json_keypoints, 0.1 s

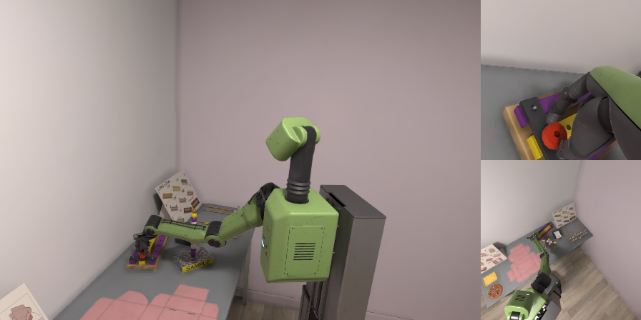R 589 -517 73, 1 0 -100, 53 -85 0, 5, tips 2 32 125, 29 59 125, 7 44 71, -10 41 64. Base. Camera 320 745 895, -13 -96 -26, -99 12 6
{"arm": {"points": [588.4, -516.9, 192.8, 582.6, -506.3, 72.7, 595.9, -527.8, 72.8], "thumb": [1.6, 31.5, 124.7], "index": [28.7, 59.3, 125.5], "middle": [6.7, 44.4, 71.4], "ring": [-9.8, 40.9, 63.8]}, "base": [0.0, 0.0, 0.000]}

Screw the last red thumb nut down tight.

{"arm": {"points": [587.9, -516.6, 192.9, 583.6, -508.1, 72.9, 594.0, -525.2, 72.9], "thumb": [12.6, 39.1, 122.7], "index": [22.1, 51.4, 121.4], "middle": [6.7, 44.4, 71.5], "ring": [-9.8, 40.9, 63.9]}}
